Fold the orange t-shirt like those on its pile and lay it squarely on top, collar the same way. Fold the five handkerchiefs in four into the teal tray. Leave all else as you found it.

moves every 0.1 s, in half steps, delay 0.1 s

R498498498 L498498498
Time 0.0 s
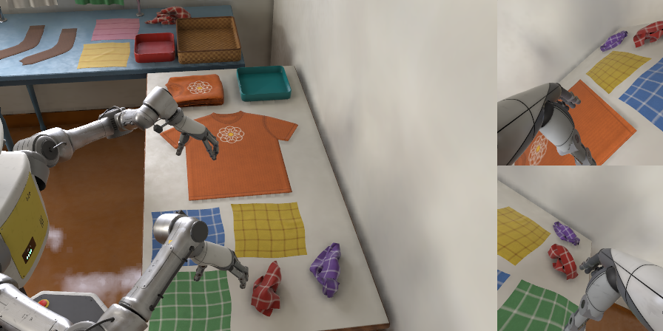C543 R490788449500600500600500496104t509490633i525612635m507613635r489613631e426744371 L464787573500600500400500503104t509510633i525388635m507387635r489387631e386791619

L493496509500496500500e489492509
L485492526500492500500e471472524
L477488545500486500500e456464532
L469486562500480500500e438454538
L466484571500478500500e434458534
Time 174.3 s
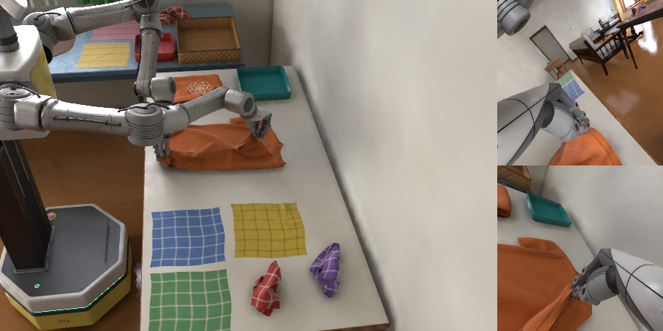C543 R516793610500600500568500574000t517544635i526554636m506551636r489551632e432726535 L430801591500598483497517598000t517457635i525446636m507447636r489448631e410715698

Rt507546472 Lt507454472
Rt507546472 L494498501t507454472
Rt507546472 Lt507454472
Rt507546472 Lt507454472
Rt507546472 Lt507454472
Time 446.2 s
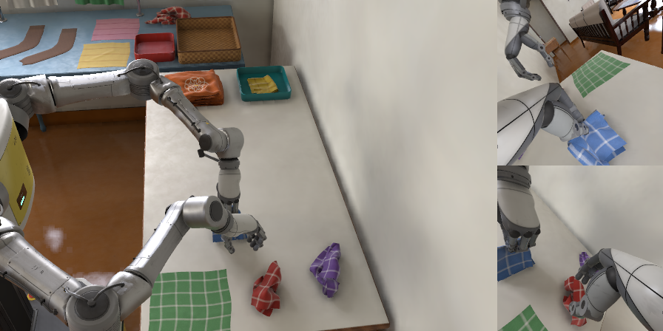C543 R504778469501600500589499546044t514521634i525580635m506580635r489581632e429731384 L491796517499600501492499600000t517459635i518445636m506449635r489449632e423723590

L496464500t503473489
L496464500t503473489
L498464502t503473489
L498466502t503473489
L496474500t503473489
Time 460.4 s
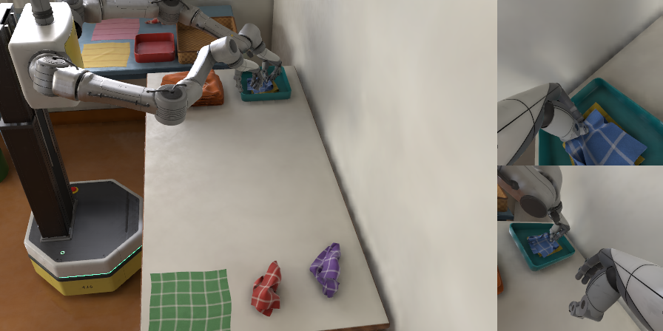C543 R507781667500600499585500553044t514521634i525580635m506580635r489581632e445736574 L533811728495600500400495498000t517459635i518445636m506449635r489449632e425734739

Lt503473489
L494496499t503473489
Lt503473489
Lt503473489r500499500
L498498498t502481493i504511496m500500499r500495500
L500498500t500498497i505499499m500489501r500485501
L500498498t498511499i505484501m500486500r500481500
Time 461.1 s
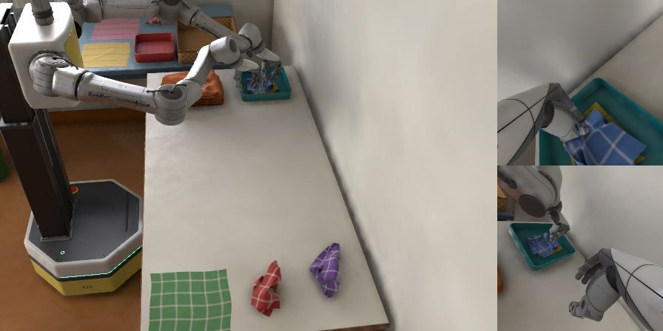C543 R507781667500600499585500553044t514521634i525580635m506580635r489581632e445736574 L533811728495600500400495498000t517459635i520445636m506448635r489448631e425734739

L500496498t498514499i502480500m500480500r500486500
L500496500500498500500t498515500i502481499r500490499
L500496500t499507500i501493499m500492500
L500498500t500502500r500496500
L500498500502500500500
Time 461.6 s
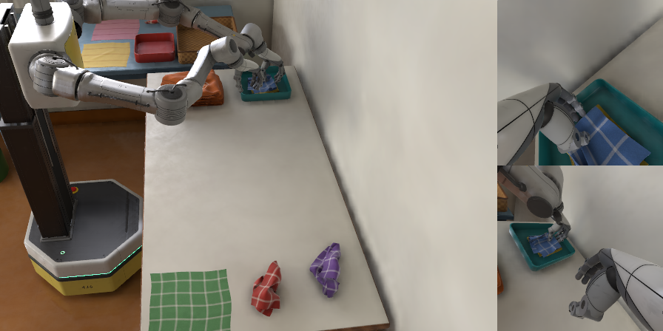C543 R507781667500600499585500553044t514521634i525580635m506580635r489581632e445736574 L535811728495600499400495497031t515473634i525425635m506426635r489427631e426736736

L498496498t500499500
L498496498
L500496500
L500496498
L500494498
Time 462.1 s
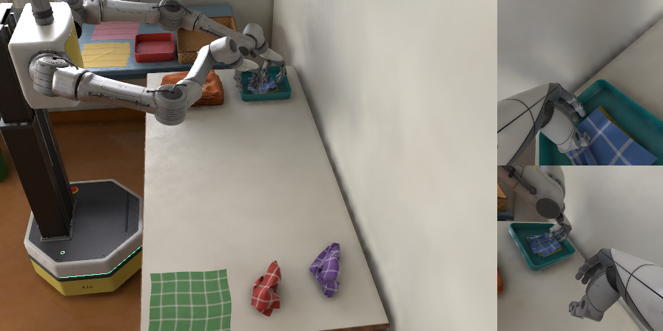C543 R507781667500600499585500553044t514521634i525580635m506580635r489581632e445736574 L537812729494600500400494497031t515473634i525426635m506426635r489425631e428738730

L496496499e512518436
Le509514455
hold
hold
hold
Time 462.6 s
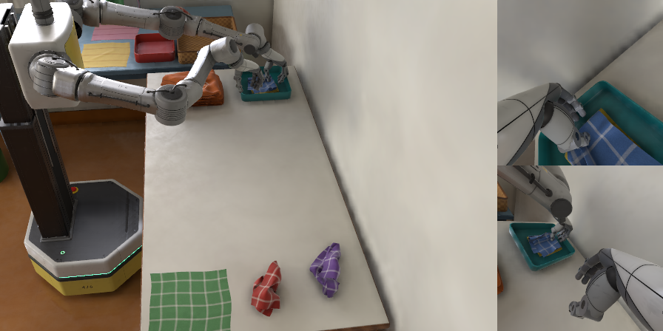C543 R507781667500600499585500553044t514521634i525580635m506580635r489581632e445736574 L538812729494600500400494497030t515473634i525426635m506426635r489425631e429740719

hold
L490478499e495486539
L492462499500498498500e490474566
L488448503500500496500e490466566
L484444504500500496500
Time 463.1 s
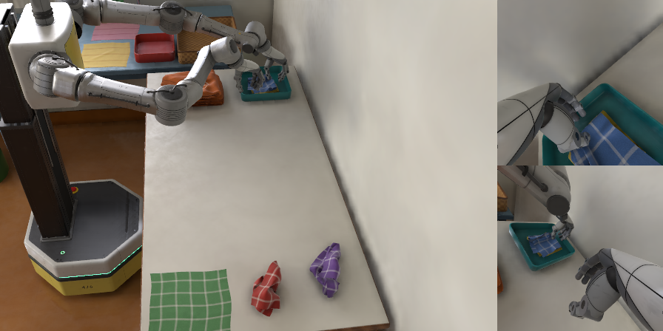C543 R508781667500600499585500553044t514521634i525580635m506580635r489581632e445736574 L539808729495600500400495496030t515473634i525426635m506426635r489425631e429737727

L475442509499500494500
L461452513499500494500
L456464518
L460476515498500498500
L475488507
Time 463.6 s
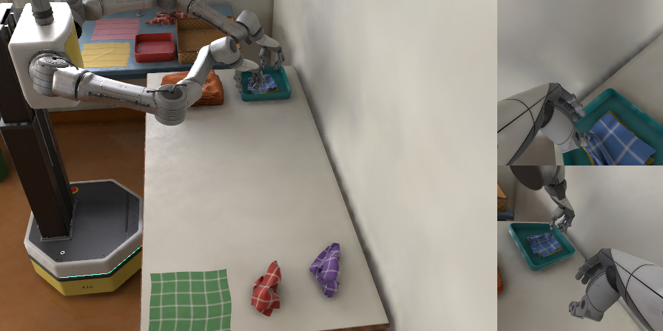C543 R507781667500600499585500553044t514521634i525580635m506580635r489581632e445736574 L532796732500600501400500496030t515473634i525426635m506426635r489425631e421725749

L488496501
hold
hold
hold
hold
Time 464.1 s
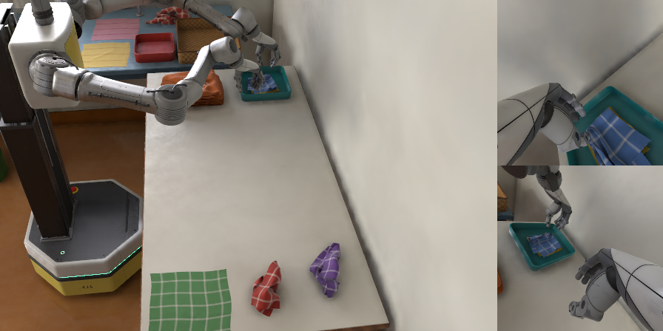C543 R507781667500600499585501553044t514521634i525580635m506580635r489581632e445736574 L529794733500600500400500496030t515473634i525426635m506426635r489425631e419723754

L492502483500506500500
L488508465500512500500
L484516452500516500500
L480524448500520498500e507510491
L476530455500522498500e501514496
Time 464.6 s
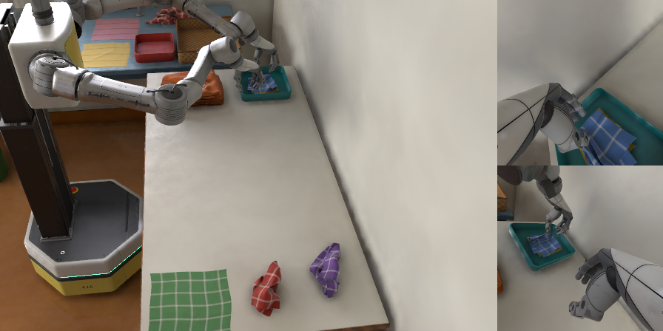C543 R507781667500600499585501553044t514521634i525580635m506580635r489581632e445736574 L527798724500600500400500508030t515473634i525426635m506426635r489425631e419724754

L476532469500522500500
L476538483500522500500
L477544493500520500500
L478544503498516500500
L479542509498512500500
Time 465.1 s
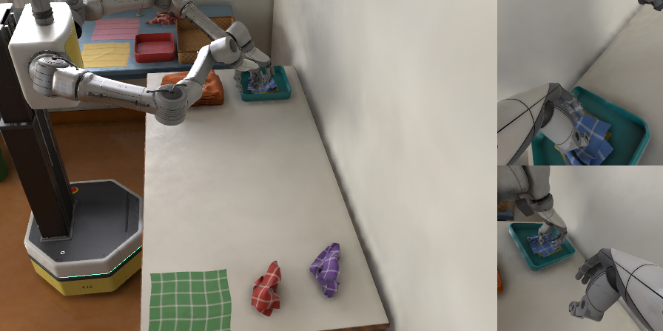C543 R507781667500600499585500553044t514521634i525580635m506580635r489581632e445736574 L522808720500600500403500526030t515473634i525426635m506426635r489425631e418729755

L486530520500506500500
L491516525
L494504517
hold
hold
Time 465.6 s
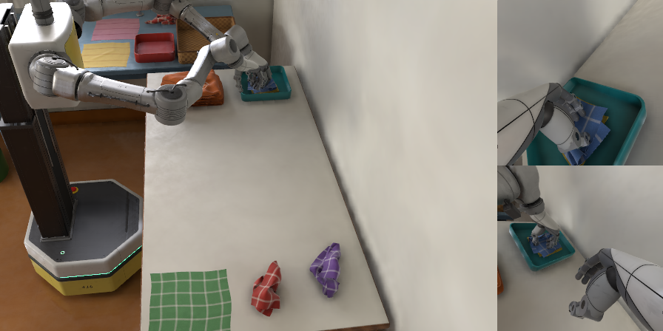C543 R507781667500600499585500553044t514521634i525580635m506580635r489581632e445736574 L520814724500600500405500530030t515473634i525426635m506426635r489425631e416733758

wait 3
L498498498
hold
L498498498
hold
hold
L496498500
L495498505
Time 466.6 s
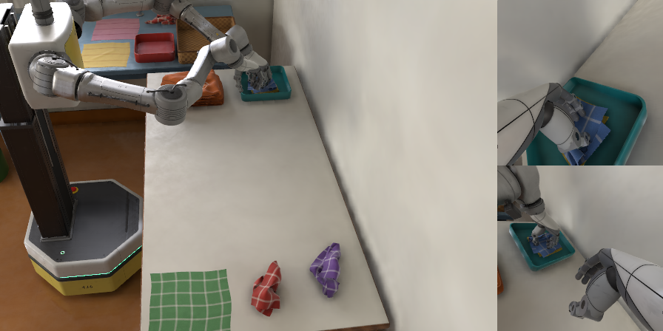C543 R507781667500600499585500553044t514521634i525580635m506580635r489581632e445736574 L520815724500600500405500530030t515473634i525426635m506426635r489425631e416733758

L495498509
L495498511
L495498511
L495496509e507498493
L495496509
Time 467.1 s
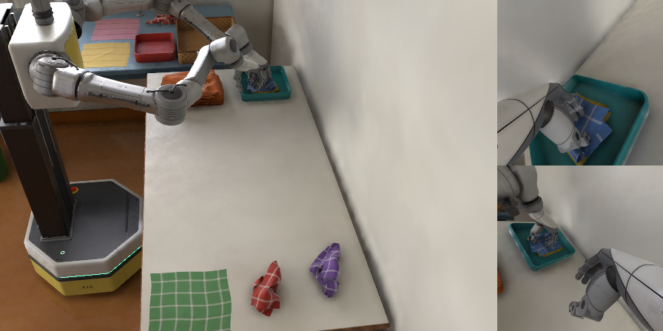C543 R507781667500600499585500553044t514521634i525580635m506580635r489581632e445736574 L519815727500600500405500530030t515473634i525426635m506426635r489425631e415733759

L495496509
L495498509
L495498509
L495498511
L495498511
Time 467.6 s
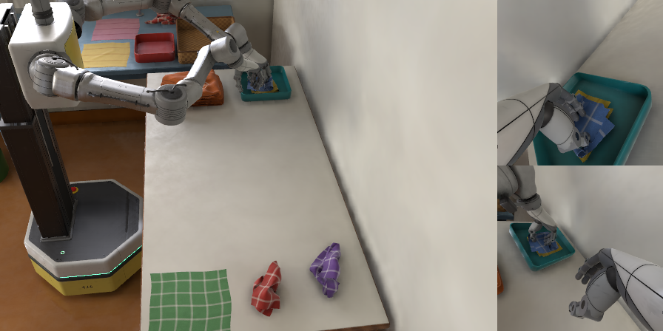C543 R507781667500600499585501553044t514521634i525580635m506580635r489581632e445736574 L519815730500600500405500530030t515473634i525426635m506426635r489425631e415732760

L495498509
L495498509
L495496509
L495496509
L495498509
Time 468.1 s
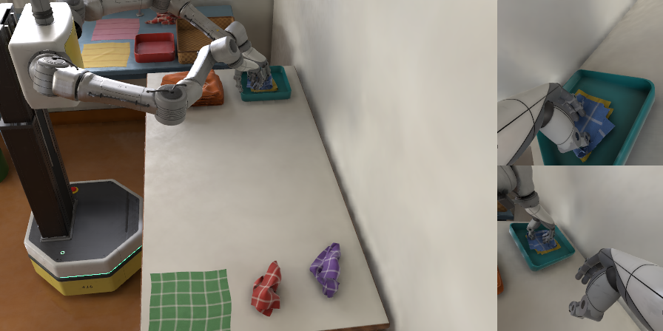C543 R507781667500600499585501553044t514521634i525580635m506580635r489581632e445736574 L519815733500600500405500530030t515473634i525426635m506426635r489425631e414732761

L495498509
L495498509500502500500
L495498509
L495496509
L495496509
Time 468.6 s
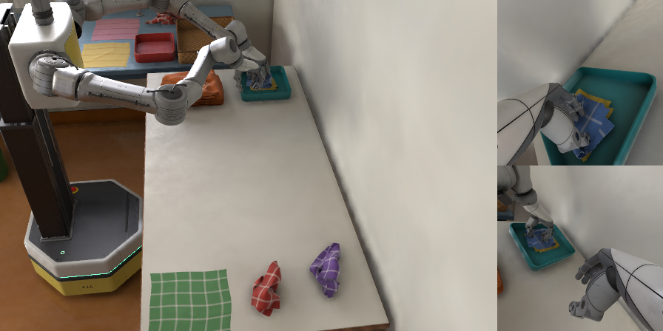C543 R507781667500600499585501553044t514521634i525580635m506580635r489581632e445736574 L518815736500600500405500531030t515472634i525426635m506426635r489425631e413732762

L495498511
L495498511
L495498509
L495498509
hold
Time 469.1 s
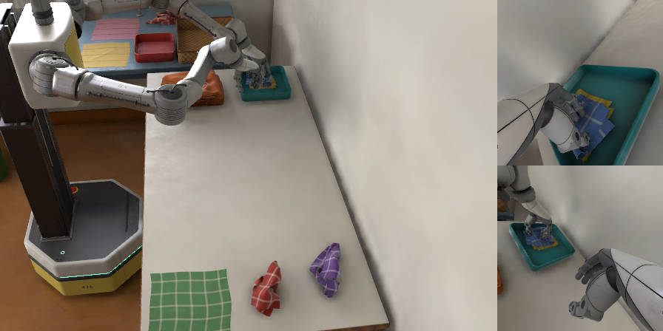C543 R507781667500600499585501553044t514521634i525580635m506580635r489581632e445736574 L518815739500600500405500531030t515472634i525426635m506426635r489425631e412732763

hold
L496496499
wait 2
L496498497
L496500497
L496502499500498500500
L498502498
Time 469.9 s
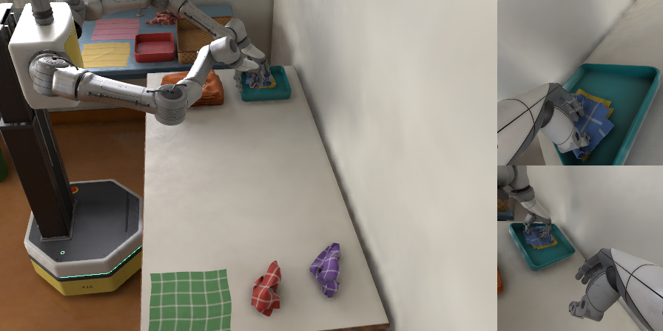C543 R507781667500600499585501553044t514521634i525580635m506580635r489581632e445736574 L517815740500600500405500530030t515472634i525426635m506426635r489425631e412733763

L498502496
hold
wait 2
L497500494i499500500
L497500490t500500501
L498500486i499500501
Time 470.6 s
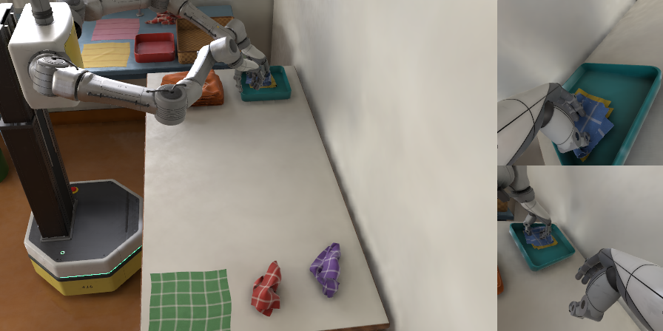C543 R507781667500600499585500553044t514521634i525580635m506580635r489581632e445736574 L518816740500600500405500530030t515472634i525426635m506426635r489425631e412733763

L498502486502500500500t500498500i500501500r500502500
L498502486t501492498i500504499m500502499r500506500
L498502486t501491498i500505499m500503500r500507500
L500502486t500495499i500502500
L500500484t499500500
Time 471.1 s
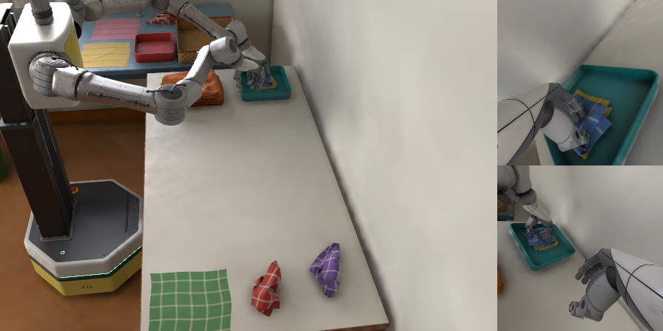C543 R507781667500600499585500553044t514521634i525580635m506580635r489581632e445736574 L518816737500600501405500530023t516468633i524429635m506428634r489430631e413733762

L498500484e512500484
L498502486r500501500
L498502486
L498502486t500501500
L498502484i501499500
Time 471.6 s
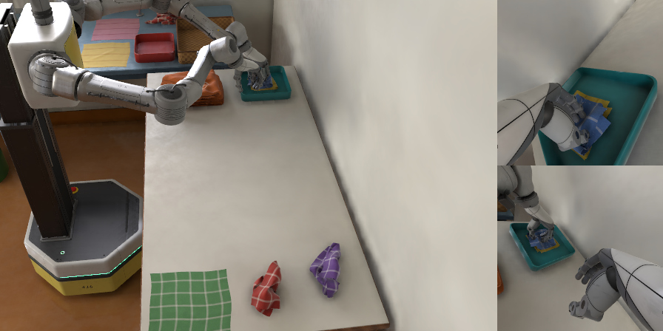C543 R507781667500600499585500553044t514521634i525580635m506580635r489581632e445736574 L519816734500600500405500530022t516468633i524430635m506429635r489433631e414732760

L498502486
L498502486
L500502486
L500502484
L498502484t500500501
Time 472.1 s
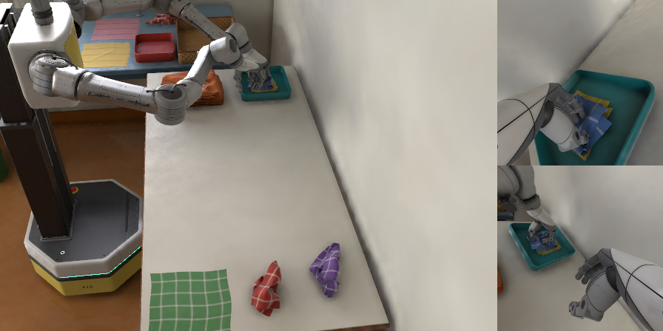C543 R507781667500600499585500553044t514521634i525580635m506580635r489581632e445736574 L519816731500600501405500530023t515469633i525430635m506429635r489433631e415733759

hold
L497502494
hold
Lr500501500
hold
L496492497500498500500t500502500i500498501m500498501r500498500
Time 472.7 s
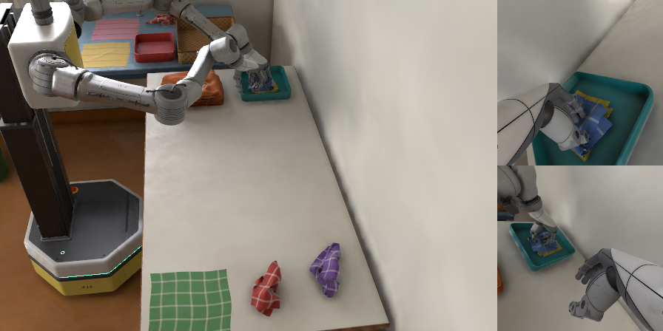C543 R507781667500600499585500553044t514521634i525580635m506580635r489581632e445736574 L520816729500600501405500530023t515469634i525430635m506429635r489434631e416733758

L498478496500496500500t499506500i500494501m500494501r500491500
L498462498500494498500t499509500i500491500m500491500r500488500
L496448497500492498500t499508500r500488500
L496440500500488500500
L496440502498482500500e499468504
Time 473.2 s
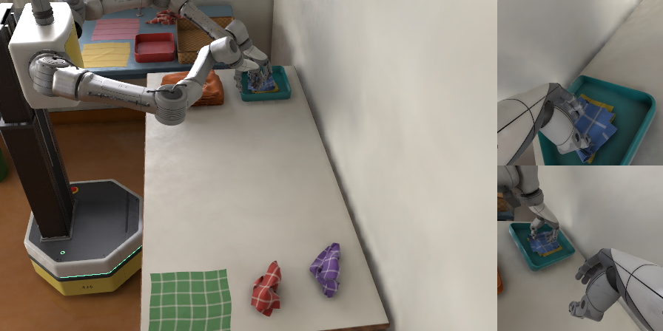C543 R507781667500600499585501553044t514521634i525580635m506580635r489581632e445736574 L520809729500600500403500525039t514477634i525422635m506421635r489423631e414728760

L497444504500480500500e500468502
L495444509500480500500e497472504
L495450509500482500500e498478502
L493464509500486500500e500484500
L497478504500492500500
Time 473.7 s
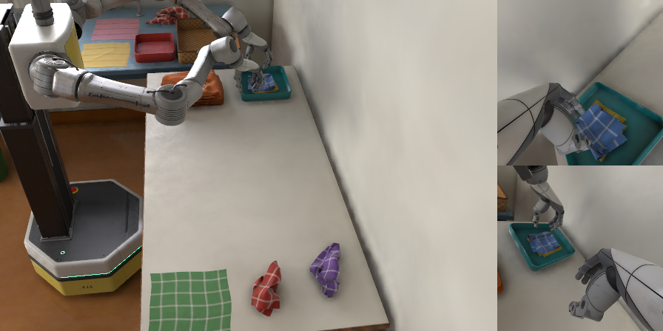C543 R507781667500600499585500553044t514521634i525580635m506580635r489581632e445736574 L519793732500600500400500507043t514479634i525420635m506420635r489419631e412718764

hold
hold
hold
R490500485500502500500t500499500i500501500m500501500r500501500 L488492481i500499500
R482502472500504500500 L475486461t500501500m500499500r500499500
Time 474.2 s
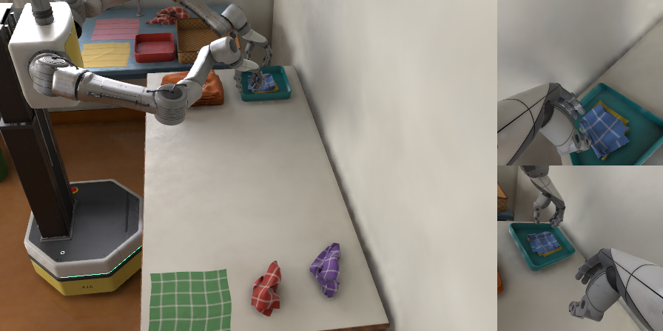C543 R507781667500600499585501553044t514521634i525580635m506580635r489581632e445736574 L519792732500600500400500504043t514479634i525420635m506420635r489419631e412718764

R477504457500506500500 L467480442
R471508447500508500500 L461478430500498502500m500499500
R471510443500510500500 L458482424500498502500
R471510443500510502500 L456484425
R471508445500508502500 L457488427500498500500e512494484
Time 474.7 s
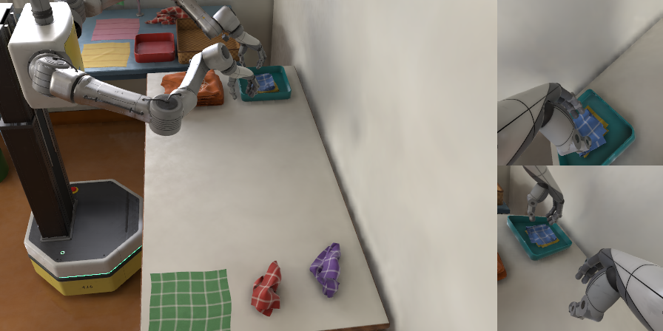C543 R501783656500600499588500547045t514520634i525581635m506581635r489582632e442739562 L511787717500600500400500503044t514479634i525419635m506419635r489418631e411716765

R469510445500508500500 L457490427e516494480
R469510445500508500500 L457496427500500502500e516500480
R471508445500508502500 L457500427e517502476
R471510445500508502500 L459500426
R471508445498508500500e477502457 L459500426
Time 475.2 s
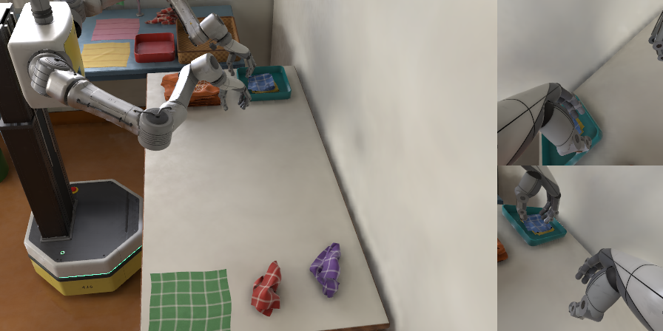C543 R494786641500600500592500540045t514520634i525581635m506581635r489582632e436741547 L499786697500600500400500502044t514480634i525419635m506419635r489418631e414714762

R471506445498510500500e474494455 L457498427
R469510447500510502500 L457502429
R469510447500508502500 L457504429
R471508447500508500500 L457506427
R471508445500508500500 L457506427
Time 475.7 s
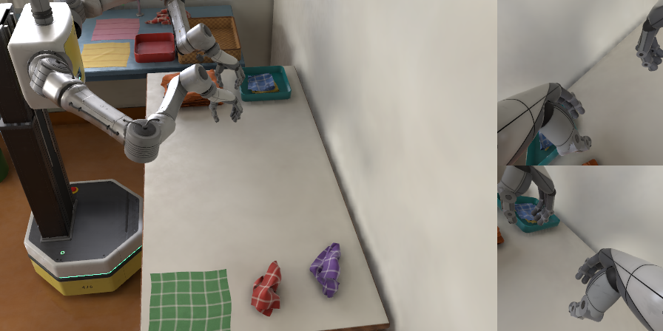C543 R485789624500600500595500532045t514520634i525581635m506581635r489582632e426742531 L487787675500600500400500502044t514480634i525419635m506419635r489418631e420716752

R469510445498508502500 L457508429e524508453
R469510447498508502500 L457510429e524510451
R471508447500510500500 L457512429e524516449
R471508447500510500500 L457514429e523514445
R470508449500508500500 L457516431
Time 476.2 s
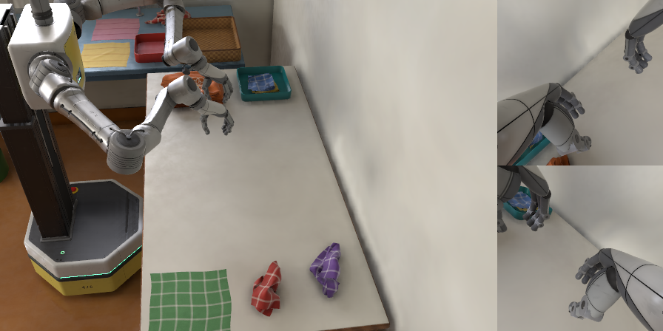C543 R479791610500600500597500524045t514520634i525581635m506581635r489582632e418741522 L477789657500600500400500502044t514480634i525419635m506419635r489418631e425719741

R475508459500506500500 L465516442
R482506470498506502500 L473512459
R490502485 L485506480
hold
hold
